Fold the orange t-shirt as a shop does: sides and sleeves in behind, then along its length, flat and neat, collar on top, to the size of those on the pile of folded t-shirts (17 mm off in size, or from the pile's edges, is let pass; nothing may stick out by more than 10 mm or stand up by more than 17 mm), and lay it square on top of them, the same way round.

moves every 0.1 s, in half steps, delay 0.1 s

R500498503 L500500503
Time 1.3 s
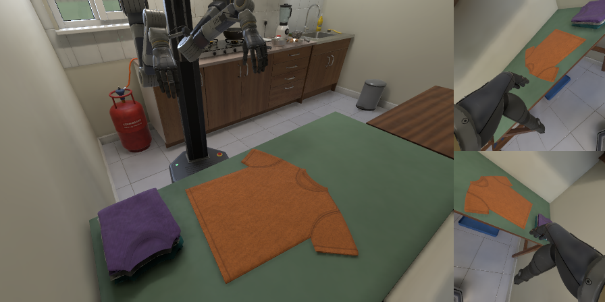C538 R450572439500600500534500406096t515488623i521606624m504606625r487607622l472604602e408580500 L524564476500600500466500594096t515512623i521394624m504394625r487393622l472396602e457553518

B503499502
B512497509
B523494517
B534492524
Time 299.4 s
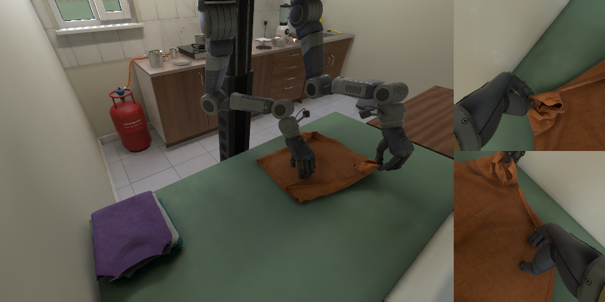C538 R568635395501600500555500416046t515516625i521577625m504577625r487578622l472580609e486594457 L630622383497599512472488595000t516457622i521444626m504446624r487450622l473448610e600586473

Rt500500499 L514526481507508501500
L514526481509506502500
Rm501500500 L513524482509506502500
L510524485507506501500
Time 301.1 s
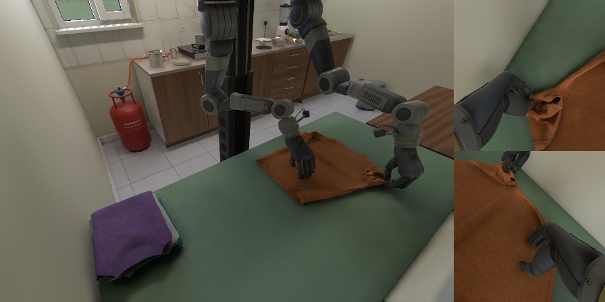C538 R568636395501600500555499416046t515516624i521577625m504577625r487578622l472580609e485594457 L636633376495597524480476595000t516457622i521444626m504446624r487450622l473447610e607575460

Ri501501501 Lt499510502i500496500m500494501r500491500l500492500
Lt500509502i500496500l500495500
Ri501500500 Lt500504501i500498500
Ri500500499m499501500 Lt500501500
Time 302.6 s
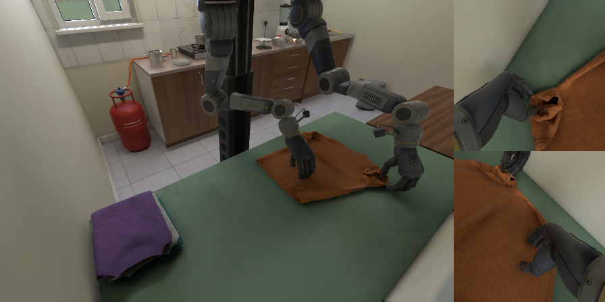C538 R568636395501600500555499416046t515516624i521577625m504578625r487578622l472580609e485594457 L636633376495597524480476595028t515475625i521432625m504431625r487431622l472429610e607575460

Ri501500500
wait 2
L499494501
Rt500501501 L500488500497498500500t500501500i500499500m500499500r500499500l501499500
Ri499500500 L500480500496498499500
L500474503494498498500t500502500i500498500m500498500r500498500l500498500
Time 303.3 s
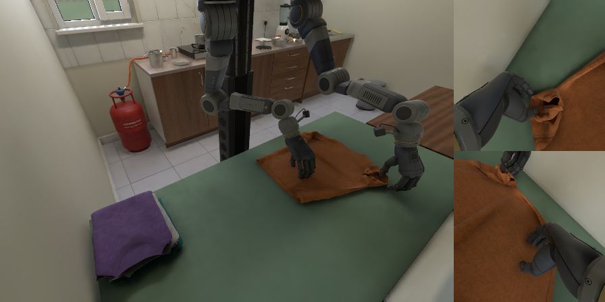C538 R568636395501600500555499416046t515516624i522577625m504577625r487578622l472580609e485594457 L636631375495597523480476595030t515476625i521430626m504430626r487430622l472428610e607575461

L501468501491496498500m500499500
L500466503490494499500t500502500i500498500m500498500r500498500l500498500
L498464506489494498500
Rt500500499 L493464507487494497500t501502500i500498500m500498500r500498500l500498500
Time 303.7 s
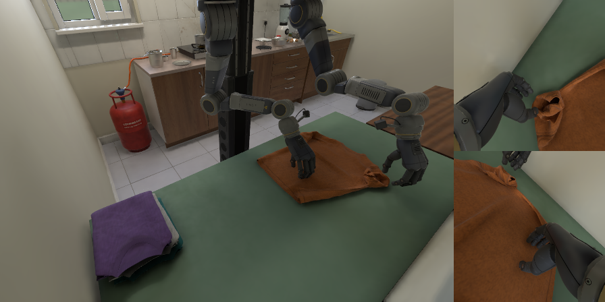C538 R568635395501600500555499416046t515516625i521577625m504578626r487578622l472580609e485594457 L636625375496598517477482596034t514478625i521428626m504428626r487428622l472426610e606578464

R499502501 L489464512486492495500i500499500e493522529
Rm500500499 L485466516487492497500t500502500i500499500
L487472518490494496500i500499500r500499500
L488476516490496496500m500499500l500499500
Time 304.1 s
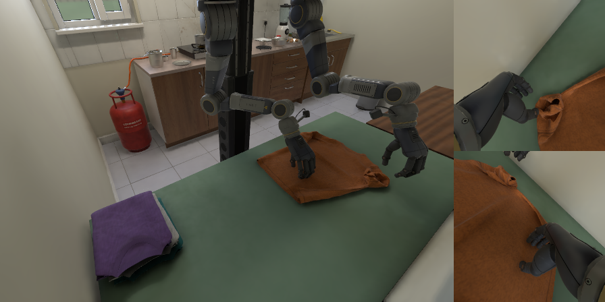C538 R568635395501600500555499416046t515516624i521577625m504577625r487578622l472580609e486594457 L635617377498600506471493596038t515479625i521427626m504426626r487426622l472424610e604583470

L489482512491496498500
L492488509
R499502501
Ri501500500m500500501 L499498501500500500500
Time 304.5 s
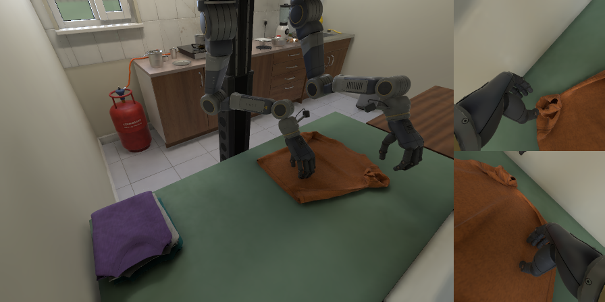C538 R568636395501600500555500416046t515516624i521577625m504578625r487578622l472580609e486594457 L633613380500600501468499595039t515480625i521426626m504426626r487425622l472423610e601586474

hold
hold
L498500509
L498500517503500500500
Rt501501501 L499502528504500501500
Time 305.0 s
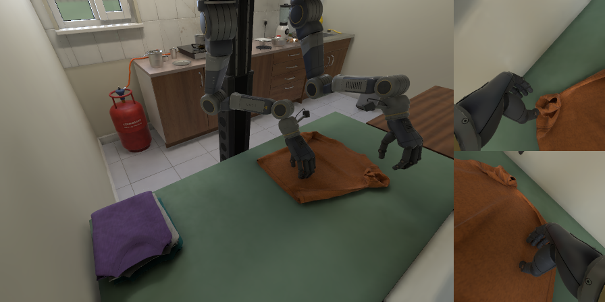C538 R568636395501600500555499416046t515516624i522577625m504577625r487578622l472580609e485594457 L633613381500600501468499595039t515480625i521426626m504426626r487425622l472423610e601586475

L497502537506502502500
Ri499500500 L494506543506502502500
L493512547509502502500
L489516546510502504500
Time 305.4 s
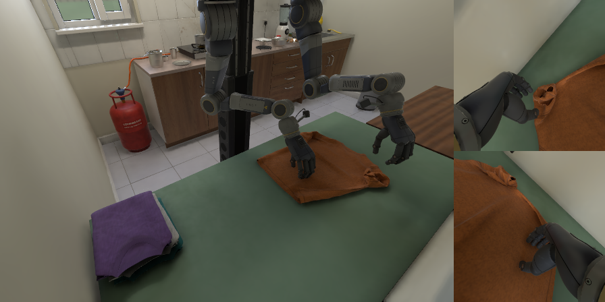C538 R568635395501600500555499416046t515516625i521577625m504578625r487578622l472580609e486594457 L632615389498600505469495595039t515480625i521426626m504426626r487425622l472423610e600588479

R499502501 L487516542510504504500
L485518538509504502500
L481522534509502502500
Rt501500499 L475526531509502502500
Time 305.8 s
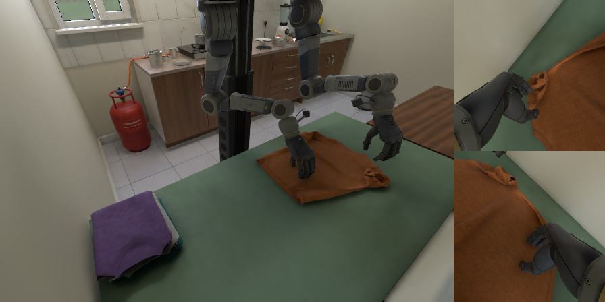C538 R568635395501600500555500416046t515516625i521577625m504578625r487578622l472580609e486594457 L629619398496599512472487595039t515480625i521426626m504426626r487425622l472423610e597590484

L472530529509502502500
L474536523509502502500
L480538514509502502500
L487536502
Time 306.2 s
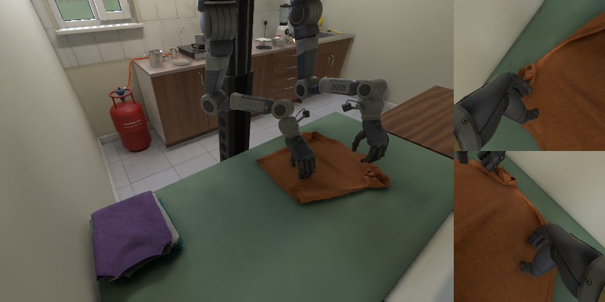C538 R568636395501600500555499416046t515516624i521577625m504578625r487578622l472580609e486594457 L624626404495598519473480594039t515480625i521426626m504426626r487425622l472423610e594592488

Ri501500500 L495532493
L502522491
Rt500501501 L504514493
L500508497
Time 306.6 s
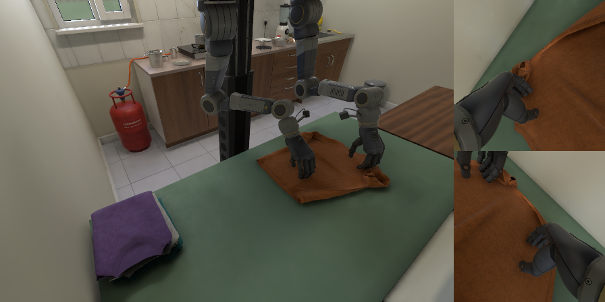C538 R568636395501600500555499416046t515516624i521577625m504578625r487578622l472580609e486594457 L623632403494598520474479594039t515480625i521426626m504426626r487425622l472423610e593592488

hold
hold
hold
L500498497
Rt500500499i499500500m500499499 L502498494
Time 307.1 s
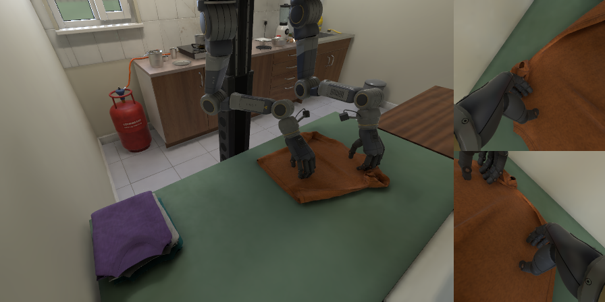C538 R568635395501600500555500416046t515517625i522577625m504578626r487578622l472580609e486594457 L623633403494598520474479594039t515480625i521426626m504426626r487425622l472423610e593592488

L504498490
L505498486
R499502501 L507498480497500500500
L507500477
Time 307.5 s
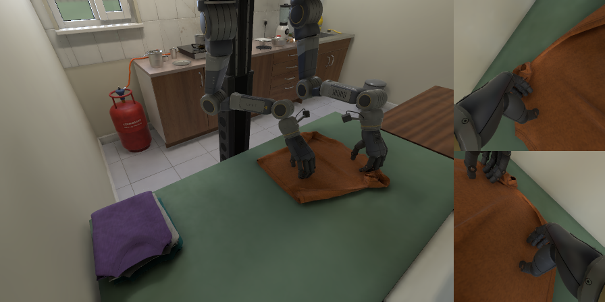C538 R568636395501600500555500416046t515516624i521577625m504577625r487578622l472580609e486594457 L624633400494598520474479594039t515480625i521426626m504426626r487425622l472423610e595592486

L507498477499500499500
Rm500501501 L507498477497500497500
Rt500500501i501500500 L509498478
L509498478
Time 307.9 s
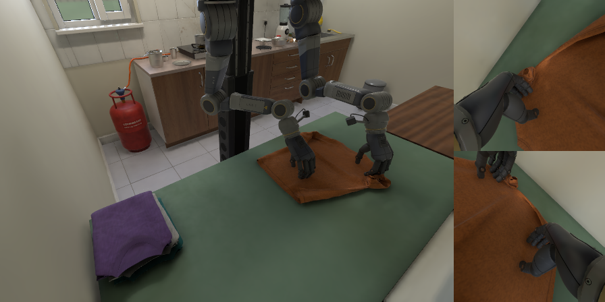C538 R568636395501600500555499416046t515516624i521577625m504577625r487578622l472580609e486594457 L626633394495598518474481595039t515480625i521426626m504426626r487425622l472423610e597590482

L508498475497500500500
L507500477
L507498477
L507498477499500499500
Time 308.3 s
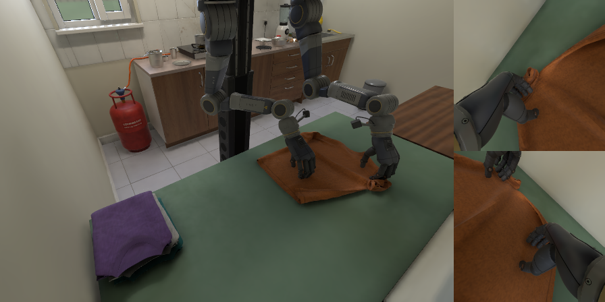C538 R568636395501600500555500416046t515517625i522577625m504577625r487578622l472580609e486594457 L628633389495598517474482595039t515480625i521426626m504426626r487425622l472423610e599588478

L507498477496500499500
R499500501i499500501 L509500478
L510498477
R499502501i499500500 L507498477499500499500
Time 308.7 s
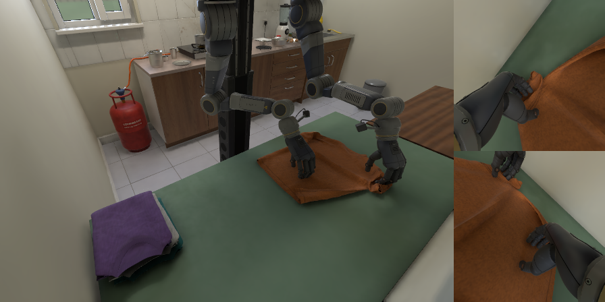C538 R568635396500600500555500416046t515517625i521577626m504577625r487578622l472580609e486594457 L630633383495599516474483595039t515480625i521426626m504426626r487425622l472423610e601586474

Rt500499499 L507498477497500497500
L506500478
L507500477497500500500
L507498477496500499500
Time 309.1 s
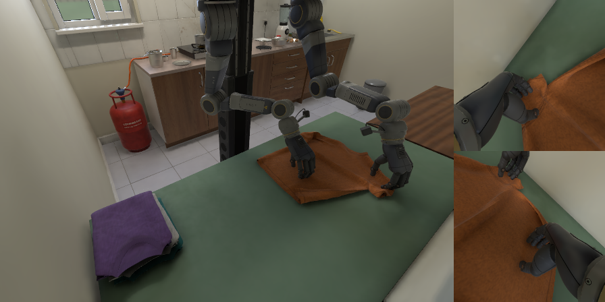C538 R568636396501600500555499416046t515516624i521577626m504577625r487578622l472580609e485594457 L632633378496599515473485595039t515480625i521426626m504426626r487425622l472423610e603583469

L507498477
L507498477497500500500
Rt500499501i501501500 L507500477497500500500
L507500477
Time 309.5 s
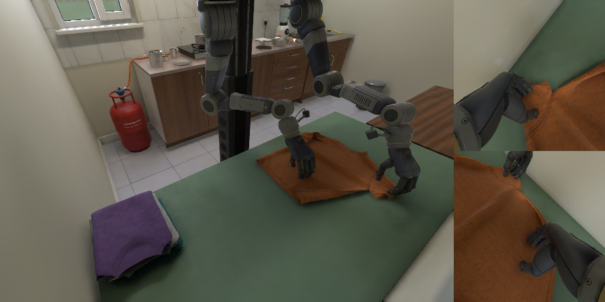C538 R568636396501600500555499416046t515516624i521577626m504577625r487578622l472580609e485594457 L634633372496599512473487596039t515480625i521426626m504426625r487425622l472423610e604580465

L507500477497500497500
Rm500501500 L507498477496500499500
L509498478
Ri500500499 L509500478497500500500
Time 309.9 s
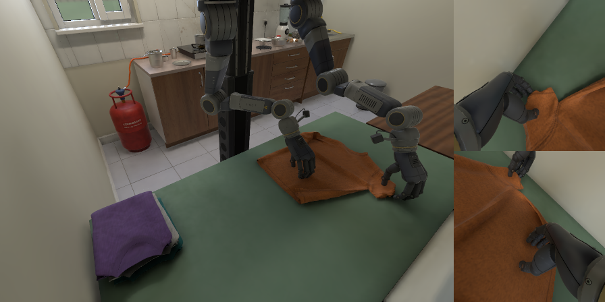C538 R568635395501600500555499416046t515516625i521578626m504577625r487578622l472580609e485594457 L636633367497599511473489596039t515480625i521426626m504426626r487425622l472423610e605576460

L506500481497500497500
L503498484
Ri500500501m500501501 L502498489
L501498493
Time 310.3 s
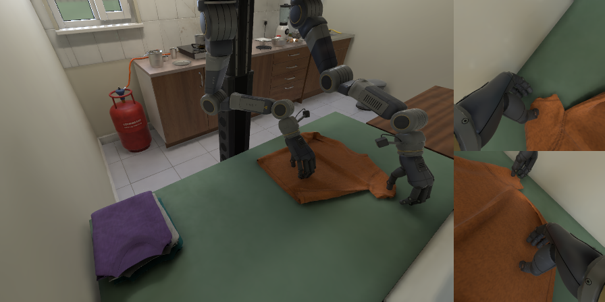C538 R568636395501600500555500416046t515516625i521578625m504577625r487578622l472580609e485594457 L637634362498600509473490596039t515480625i521426626m504426626r487425622l472423610e607572456

L500498497497500500500
hold
hold
Rm500502500
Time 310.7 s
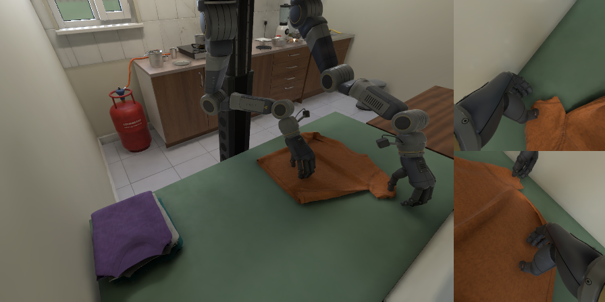C538 R568635395501600500555499416046t515516625i521577626m504577626r487578622l472580609e485594457 L637634361498600508473491596039t515480625i521426626m504426626r487425622l472423610e607571455

R499500501
R497496500t499499499i499500499 L500498503500498500500
R497488500 L502496504500496500500t500501500i500499500r500499500
R497478497500498500500m499500500 L503492505499496499500
R497470497t500500501i500500501m500499500 L503490508496494499500i500499500m500499500l500499500
